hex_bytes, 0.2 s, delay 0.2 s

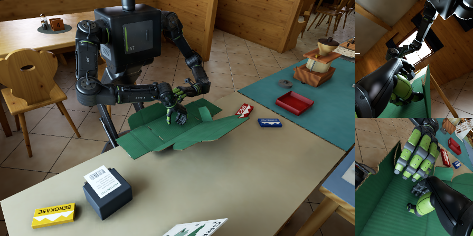R 24 716 890, -15 99 -3, 81 14 57, 31, tips 15 24 124, 21 70 126, 4 70 125, -12 71 121, -28 73 109. L 9 668 974, -62 60 -51, 43 80 42, 71, tips 14 -4 125, 21 -91 125, 4 -90 126, -13 -91 122, -28 -91 108. Base. Camera 1517, 4 62 79, 100 -6 0

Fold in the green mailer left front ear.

8008008008008008007458008008008008008008008008008008008008008008007D08087D07EE7DE7E73FD800800800800800800800800800800800800800800800800800800
